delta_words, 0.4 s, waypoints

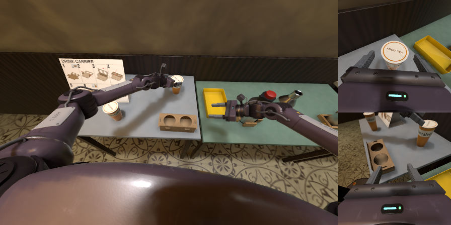R 250 554 366, -80 50 33, 38 0 93, 70. L 30 552 626, 56 50 66, 76 0 -65, 110. Base. Camera 709, 0 84 54, 100 0 0

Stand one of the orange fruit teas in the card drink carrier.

R right 0 L right 34 down 66 away 41 cw 2 B500500500
